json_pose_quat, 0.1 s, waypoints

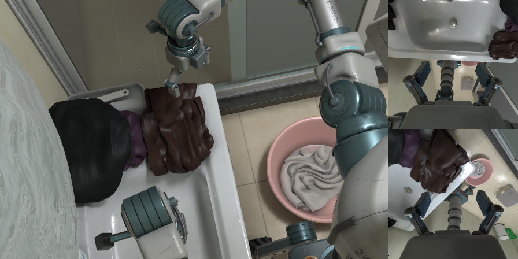R 342 -444 976, 1 9 -100, -76 -65 -7, 96. L 449 -52 1099, 0 0 -100, 0 -100 0, 96. Camera 352 185 2164, 0 -39 -92, -98 19 -8
{"right": {"position": [0.342, -0.444, 0.976], "rotation": [0.046, -0.907, 0.418, 0.013], "gripper": 0.096}, "left": {"position": [0.449, -0.052, 1.099], "rotation": [0.001, -1.000, 0.000, 0.001], "gripper": 0.096}}

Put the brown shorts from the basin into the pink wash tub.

{"right": {"position": [0.376, -0.427, 0.957], "rotation": [0.032, -0.812, 0.583, 0.022]}, "left": {"position": [0.450, -0.052, 1.099]}}
